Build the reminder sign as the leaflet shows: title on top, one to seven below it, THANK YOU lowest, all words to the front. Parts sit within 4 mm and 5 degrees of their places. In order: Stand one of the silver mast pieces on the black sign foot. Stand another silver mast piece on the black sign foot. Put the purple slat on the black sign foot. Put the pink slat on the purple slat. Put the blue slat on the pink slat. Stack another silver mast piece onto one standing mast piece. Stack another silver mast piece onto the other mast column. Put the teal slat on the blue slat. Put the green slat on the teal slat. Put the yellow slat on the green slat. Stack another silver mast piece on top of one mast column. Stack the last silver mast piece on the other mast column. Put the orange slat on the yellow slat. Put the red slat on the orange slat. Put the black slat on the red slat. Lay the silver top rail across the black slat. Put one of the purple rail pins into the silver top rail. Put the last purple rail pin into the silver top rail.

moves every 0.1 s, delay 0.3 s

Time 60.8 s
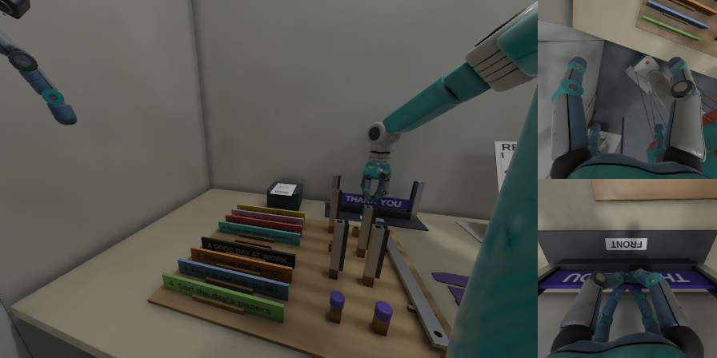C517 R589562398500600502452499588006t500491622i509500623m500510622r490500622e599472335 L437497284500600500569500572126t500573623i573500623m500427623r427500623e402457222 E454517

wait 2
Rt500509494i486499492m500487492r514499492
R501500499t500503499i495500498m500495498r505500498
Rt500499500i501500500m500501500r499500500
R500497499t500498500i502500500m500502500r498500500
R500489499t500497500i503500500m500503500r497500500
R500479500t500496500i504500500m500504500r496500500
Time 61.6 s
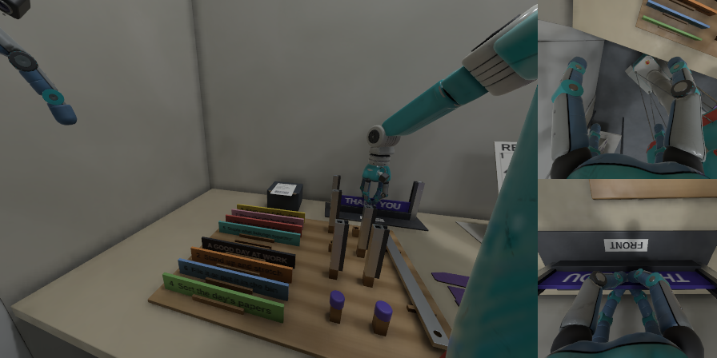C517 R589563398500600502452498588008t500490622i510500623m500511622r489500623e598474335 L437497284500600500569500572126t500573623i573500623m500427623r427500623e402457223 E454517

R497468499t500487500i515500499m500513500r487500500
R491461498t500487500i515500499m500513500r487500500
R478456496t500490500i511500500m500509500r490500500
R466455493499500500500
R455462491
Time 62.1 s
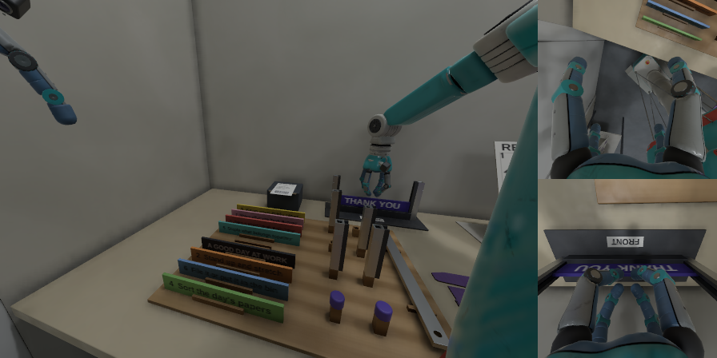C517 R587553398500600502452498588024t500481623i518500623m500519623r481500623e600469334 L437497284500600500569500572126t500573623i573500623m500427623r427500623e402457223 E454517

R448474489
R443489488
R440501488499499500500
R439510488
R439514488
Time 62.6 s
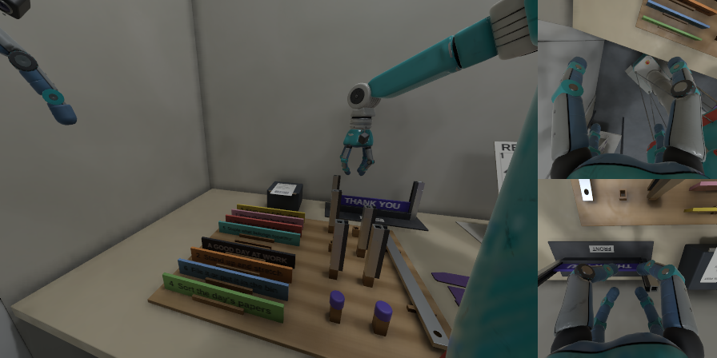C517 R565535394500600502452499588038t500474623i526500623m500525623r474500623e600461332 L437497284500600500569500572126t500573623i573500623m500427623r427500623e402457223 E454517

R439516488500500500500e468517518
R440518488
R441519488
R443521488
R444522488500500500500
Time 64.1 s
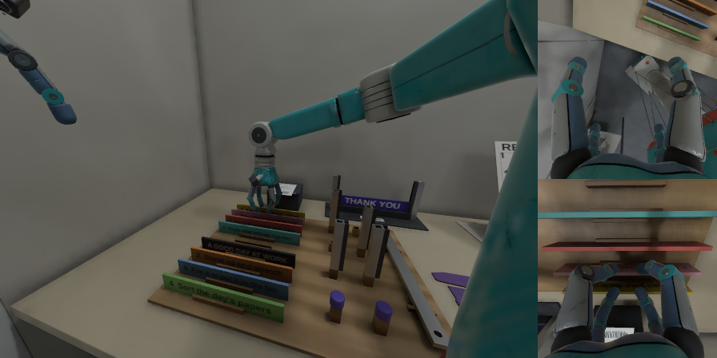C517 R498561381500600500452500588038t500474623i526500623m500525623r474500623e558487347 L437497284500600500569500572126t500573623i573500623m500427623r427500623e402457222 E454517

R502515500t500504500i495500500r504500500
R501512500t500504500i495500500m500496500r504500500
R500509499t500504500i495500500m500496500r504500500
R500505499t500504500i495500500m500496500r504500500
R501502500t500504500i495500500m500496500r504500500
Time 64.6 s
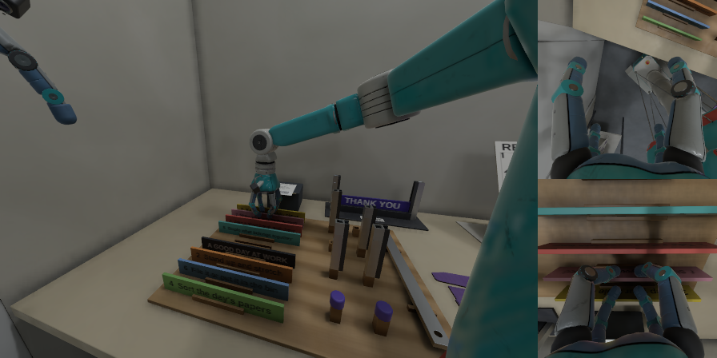C517 R498567381500600500452500588030t500478623i522500623m500522623r478500623e558489347 L437497284500600500569500572126t500573623i573500623m500427623r427500623e402457222 E454517

Rt500504500i495500500m500496500r504500500
Rt500504500i495500500m500496500r504500500
R500498499t500504500i494500500m500496500r505500500
Rt500504500i494500499m500496500r505500500
Rt500504500i494500499m500496500r505500500
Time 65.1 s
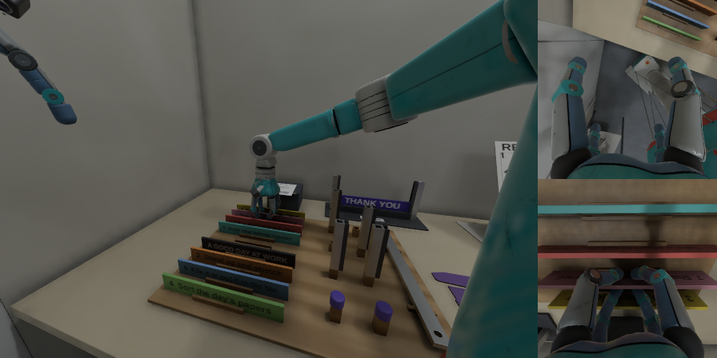C517 R498569381500600500452500588019t500484623i515500623m500516623r483500623e557491347 L437497284500600500569500572126t500573623i573500623m500427623r427500623e402457223 E454517

Rt500504500i499500499m500495500r505500500
Rt500500499i497500499m500499499r502500499
Rt500505497i490500494m500492495r509500495
Rt500509494i482500490m500485491r515500491
Rt500513493i479500487m500481489r519500488
Rm500483490
R501497500t500511494
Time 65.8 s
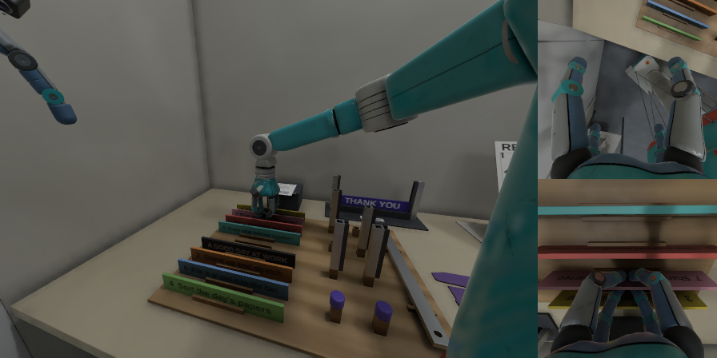C517 R498569381500600500452500588010t500488623i511500624m500512623r488500623e557491347 L437497284500600500569500572126t500573623i573500623m500427623r427500623e402457222 E454517

R501490500r517500490e502492501
R501482500t500508495i483500490m500487492r514500492
R501477500t500507496i485500492m500489494r512500493
R502475499i486500492r511500494
R506467501
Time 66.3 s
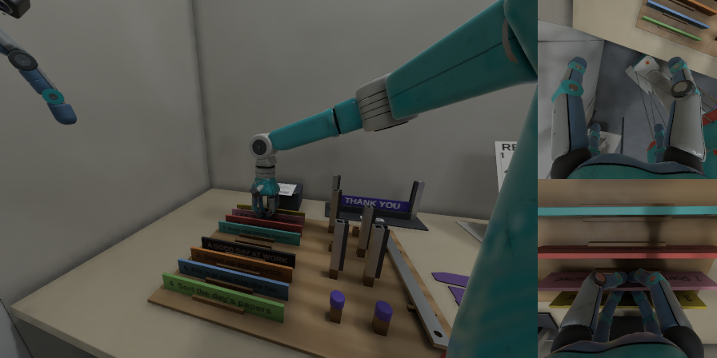C517 R498568381500600500452500587006t500490622i510500623m500510622r490500622e557490347 L437497284500600500569500572126t500573623i573500623m500427623r427500623e402457222 E454517

R511458501m501489494
R519449503
R527446504
R538452506500500501500i485500491m501488494r512500493
R548463508m501488494e537473490
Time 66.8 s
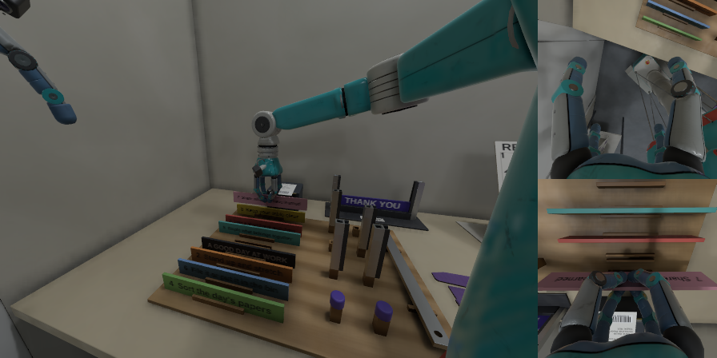C517 R501552382500600500452500588007t500490622i510500623m500510622r489500622e562482348 L437497284500600500569500572126t500573623i573500623m500427623r427500623e402457222 E454517

R557478510i486500492m501489494r511500494
R561490511500500501500m501489494
R563496511m501489494
R563496511
R563496511
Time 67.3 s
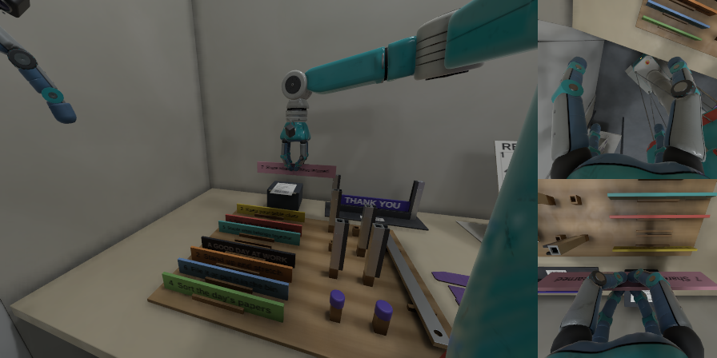C517 R522531386499600501452499588007t500490622i510500623m500511622r489500622e581467343 L437496284500600500569500572126t500573623i573500623m500427623r427500623e402457223 E454517

R563496511499501501500
R563496511
R563496511500500501500
R562496511m501489494r511499494
R557498510m501489494r511499494
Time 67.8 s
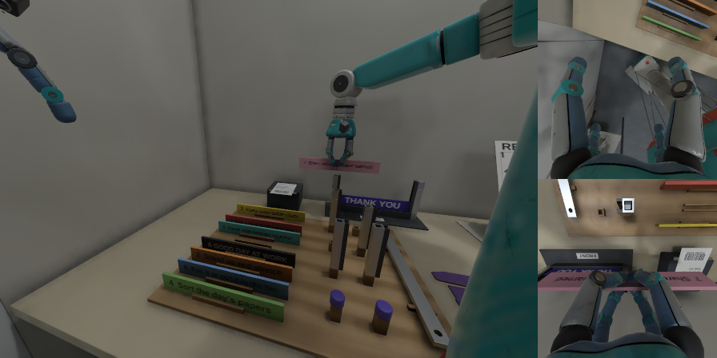C517 R556529392498600500452499588007t500490622i510500623m500511622r489500622e598460334 L437496284500600500569500572126t500573623i573500623m500427623r427500623e402457223 E454517

R541506507501500500500m501489494r511499494
R524514504i486499492m501489494r511499494
R510514501i486499492m502489494r511499494
R503510500i486499492m502489494r511499494
R500505499i486499492m502489494r511499494
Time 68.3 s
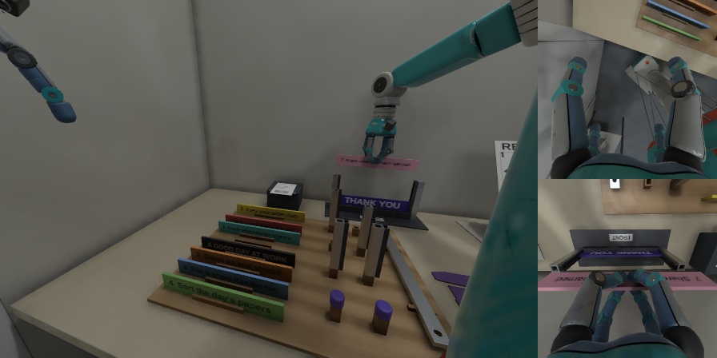C517 R586529397497600501452498588007t500490622i510500623m500511622r489500622e603458329 L437496284500600500569500572126t500573623i573500623m500427623r427500623e402457223 E454517

Ri485499492m502489494r511499494
Ri485499492m502489494r511499494
Ri485499492m502489494r511499494
R500499500500500501500i485499491m502489494r511499494
R499502500502500501500i485499491m502489494r511499494
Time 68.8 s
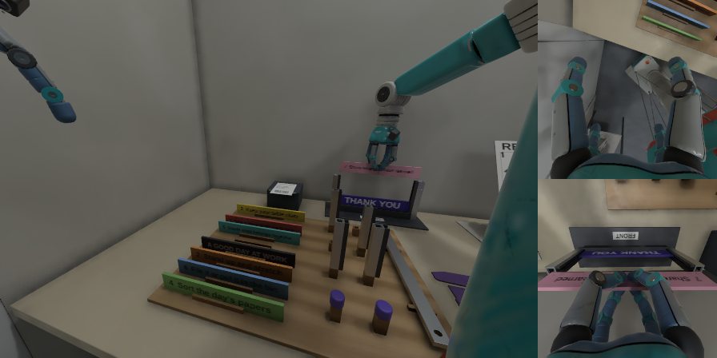C517 R589534398497600501452498588007t500490622i510500623m500511622r489500622e603459329 L437496284500600500569500572126t500573623i573500623m500427623r427500623e402457223 E454517

R499505499503501501500i485499491m502489494r511499494
R500506499502501501500i485499491m502489494r511499494
R501505499i485499491m502489494r511499494
R502505499i485499491m502489494r511499494
R502505499500500499500i485499491m502489494r511499494
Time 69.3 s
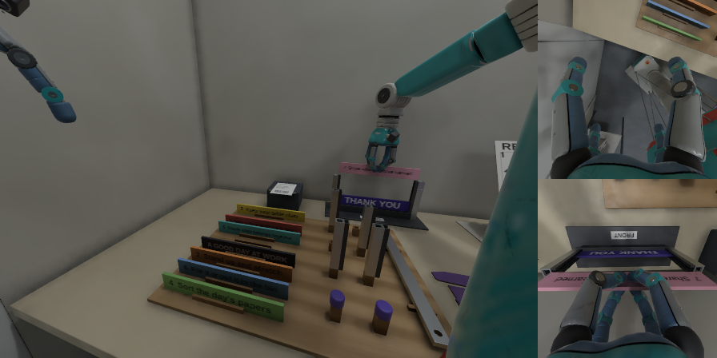C517 R589536398496600503453495588007t500490622i510500623m500511622r489500622e604459329 L437496284500600500569500572126t500573623i573500623m500427623r427500623e402457223 E454517

R501505500500500498500i485499491m502489494r511499494
R500504500i485499491m502489494r511499494
R500502499500500499500i485499491m502489494r511499494
R500499499i485499491m502489494r511499494
Ri485499491m502489494r511499494
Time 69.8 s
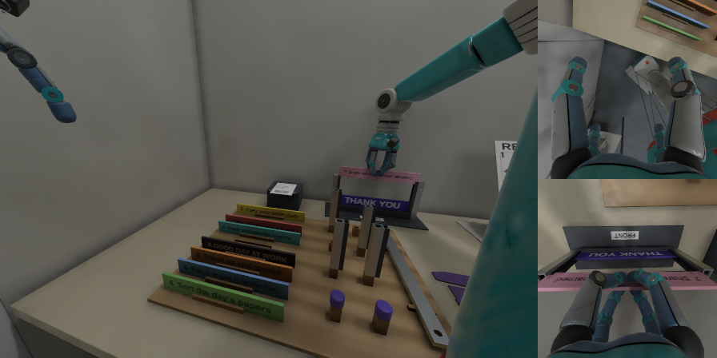C517 R589539398497600504453495588007t500490622i510500623m500511622r489500622e603460329 L437496284500600500569500572126t500573623i573500623m500427623r427500623e402457223 E454517

Ri485499491m502489494r511499494
R501500500i485499491m502489494r511499494
R500507500499500499500i485499491m502489494r511499494
R499515499i485499491m502489494r511499494
R499521499i485499491m502489494r511499494
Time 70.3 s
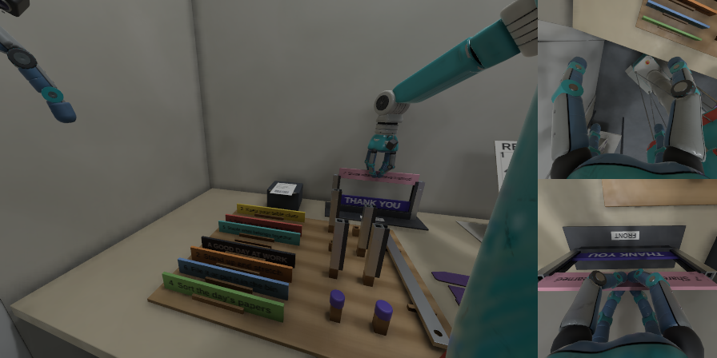C517 R589540398498600504453496588007t500490622i510500623m500511622r489500622e603460330 L437496284500600500569500572126t500573623i573500623m500427623r427500623e402457223 E454517

R501523499i485499491m502489494r511499494
R501521499i485499491m502489494r511499494
R500518500i485499491m502489494r511499494
R500513499i485499491m502489494r511499494
R501508499i485499491m502489494r511499495
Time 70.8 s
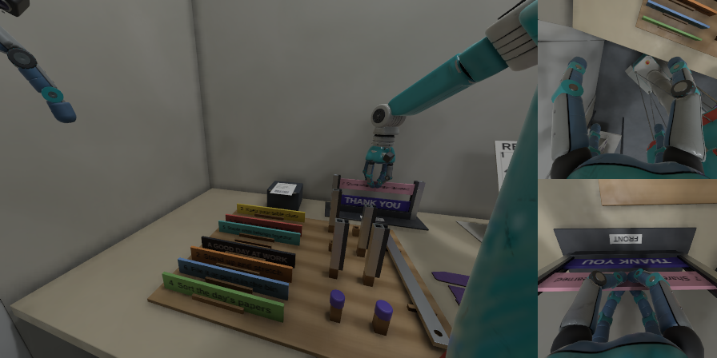C517 R589550398499600503453497588007t500490622i510500623m500511622r489500622e602465332 L437496284500600500569500572126t500573623i573500623m500427623r427500623e402457223 E454517

R501503499i485499491m502489494r511499495
Ri484499490m502488493r512499494
Rt501509495i482499489m502486492r514499492
Rt501510495i481499488m503485491r516499491
Rt501508496i484499491m502488493r513499493
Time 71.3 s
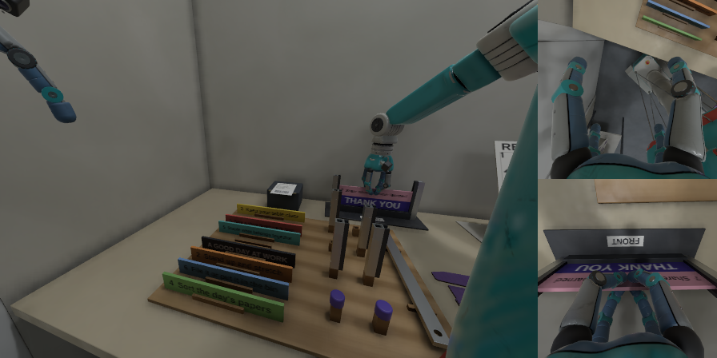C517 R589555398499600503453497588007t500490622i510500623m500510622r489500622e601468333 L437496284500600500569500572126t500573623i573500623m500427623r427500623e402457223 E454517

Rt500503499i494500497m501496498r504500498
R501500499t500499500i501500500m500501500r499500500
R500499499t500498500i502500500m500502500r498500500
R500497499t500496500i503500500m500503500r497500500
R501489499t500496500i504500500m500504500r496500500
R500478499t500486500i515500499m500514500r486500500
R494469495
R484466489t500491501i511500500m500509501r490500501
R470470479i505500501m500504501r496500501
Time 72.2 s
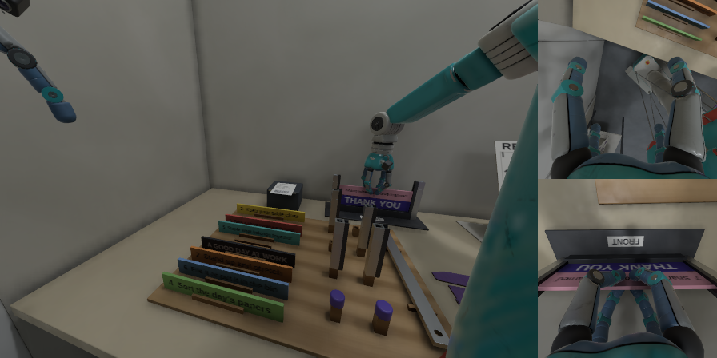C517 R589553398499600503453497588014t500486622i513500623m500514622r486500623e601467333 L437496284500600500569500572126t500573623i573500623m500427623r427500623e402457222 E454517

R457477469500500499500
R450482464
R448484463499499500500
R449488463
R448493463499500500500
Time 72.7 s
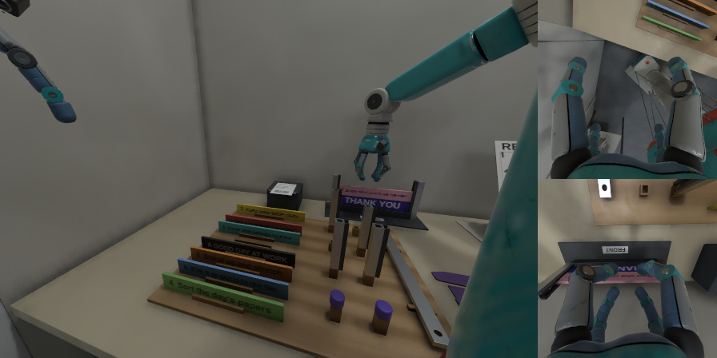C517 R576539389499600503453497588037t500475623i526500623m500526623r474500623e605457327 L437496284500600500569500572126t500573623i573500623m500427623r427500623e402457223 E454517

R447496462
R447498463e486509515
R448502463
R448506463
R449513463499500499500
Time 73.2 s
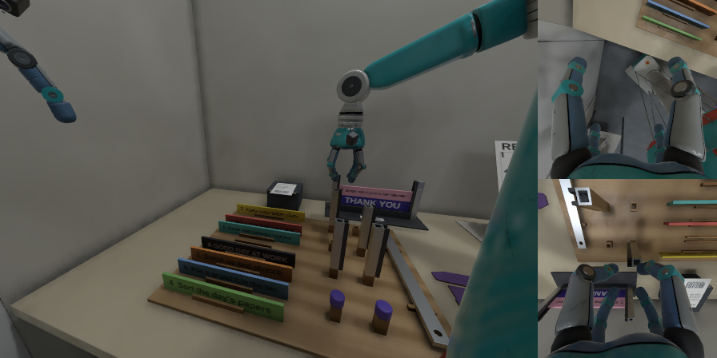C517 R547534369500600502452498588038t500475623i526500624m500526623r474500623e603456328 L437496284500600500569500572126t500573623i573500623m500427623r427500623e402457223 E454517

R450516464
R450519465e459527522
R450519465
R450519464
R451519464
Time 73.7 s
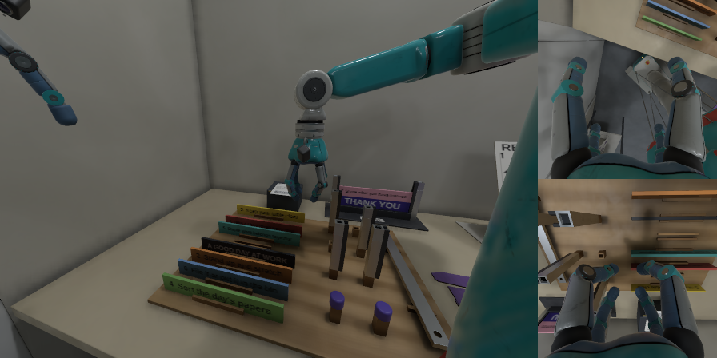C517 R519540349500600501452499588038t500475623i526500624m500526623r474500623e588468340 L437497284500600500569500572126t500573623i573500623m500427623r427500623e402457222 E454517

R452520465
R454519468500499500500
R466520476
R480520485
R492516492
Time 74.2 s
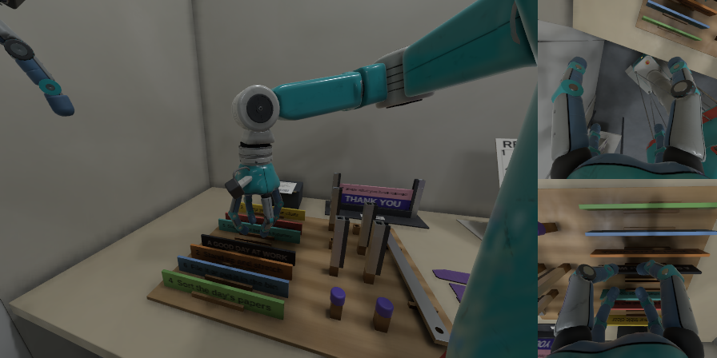C517 R492549331500600501452500588038t500475623i526500624m500526623r474500623e560482348 L438495284500600500569500572126t500573623i573500623m500427623r427500623e402456223 E454517

R499511497
hold
R501500500
hold
hold
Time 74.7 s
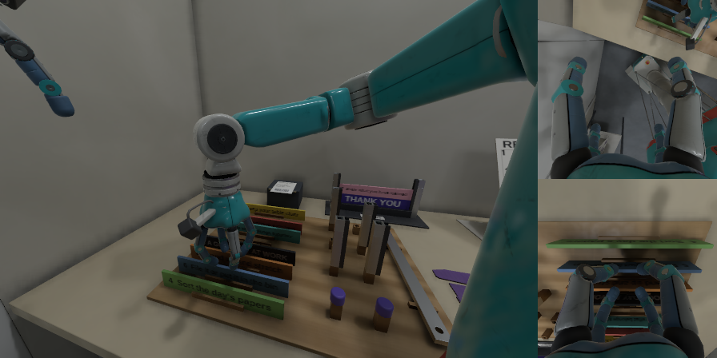C517 R481559323501600500451500587038t500475623i526500624m500526623r474500623e547490347 L437495284500600500569500572126t500573623i573500623m500427623r427500623e402456223 E454517

R499505499t500506500i494500500m500495500r506500500
R497512499
R498514499t500506500i494500500m500495500r506500500
R500512499t500506500i494500500m500495500r506500500
R501508499t500506500i494500500m500495500r506500500
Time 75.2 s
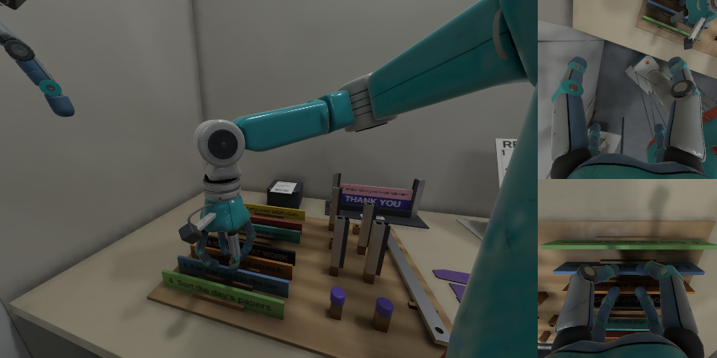C517 R481561323500600500451500587033t500477623i524500624m500524623r476500624e547491346 L438495284500600500569500572126t500573623i573500623m500427623r427500623e402456223 E454517

R501505499t500506500i494500500m500495500r506500500
R500502499t500506500i494500500m500494500r506500500
Rt500506500i494500500m500494500r506500500
Rt500506499i493500499m500494499r506500499
Rt500501499i493500499m500494499r502500499
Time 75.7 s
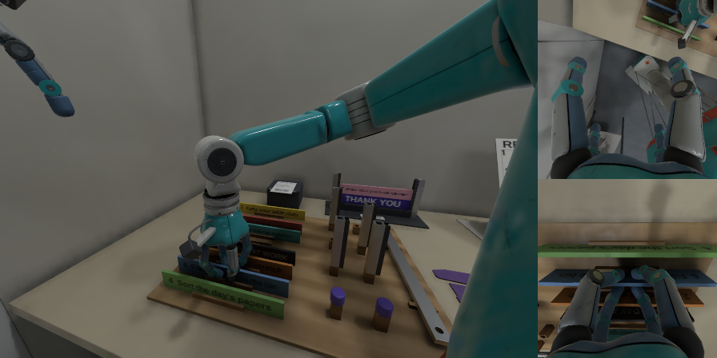C517 R481567323501600500451500587017t500486624i516500624m500517623r485500624e546495346 L438495284500600500569500572126t500573623i573500623m500427623r427500623e402456223 E454517

Ri495500499m500499500
Rt500507497i492500496m500492496r510500495
Rt500513494i486500491m500485492r518500491
R501499500t500516491i480500486m500480487r523500486
Rt500514492i481500487
Ri482500488r521500487
Rm500482489
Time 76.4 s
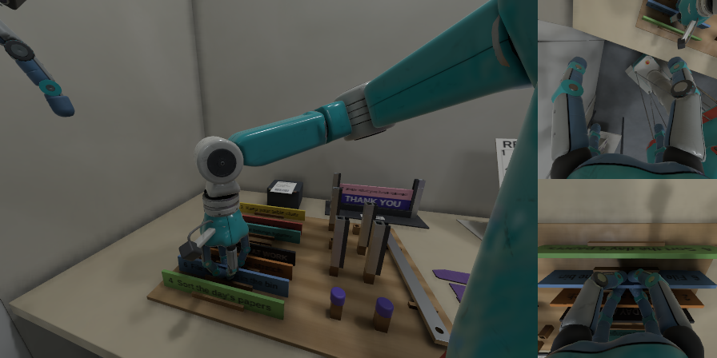C517 R480567323500600500451500587008t500491623i510500624m500512623r488500623e546495345 L438495284500600500569500572126t500573623i573500623m500427623r427500623e402456223 E454517

hold
R501497500
R501490500
R501482500
R501477500
R503473501
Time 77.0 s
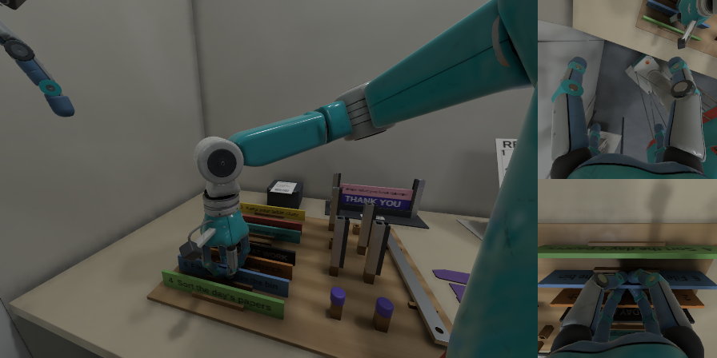C517 R480567323500600500451500587006t500491623i509500623m500511623r489500623e546495346 L437495284500600500569500572126t500573623i573500623m500427623r427500623e402456223 E454517

R509465506
R517458511
R527452518
R535451523500500501500
R540455527e549464496 Le500500500
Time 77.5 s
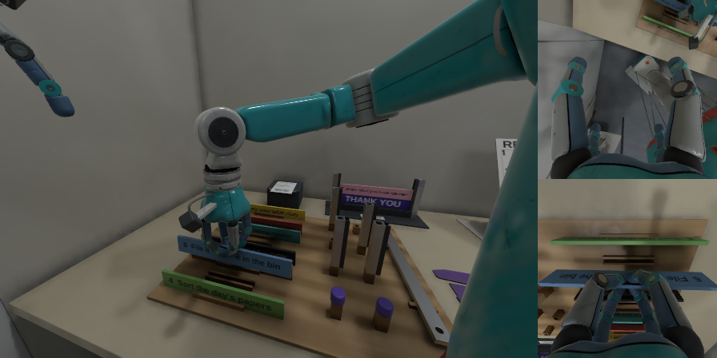C517 R482554324500600501451500587006t500491623i509500623m500511622r489500623e549488347 L437495284500600500569500572126t500573623i573500623m500427623r427500623e402456223 E454517

R544463529e550465490
R549477532
R553490535
R555496537500500500500
R555497537
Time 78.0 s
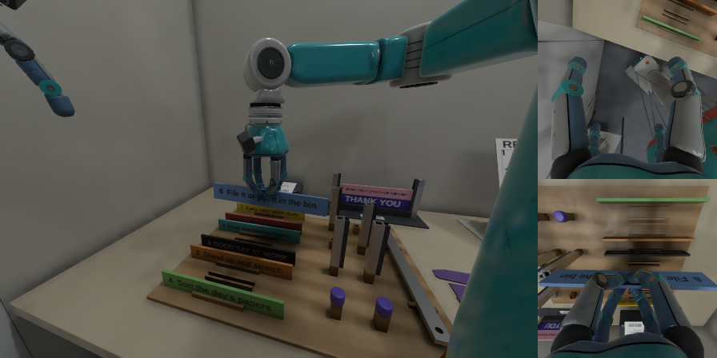C517 R501531337499600501451499587006t500491623i509500623m500511622r489500623e573470346 L438495284500600500570500572126t500573623i573500623m500427623r427500623e402456223 E454517

R554497537
R554497537500500500500
R555497537500500501500
R555497537
R555497537i482499489m499482489r520499488
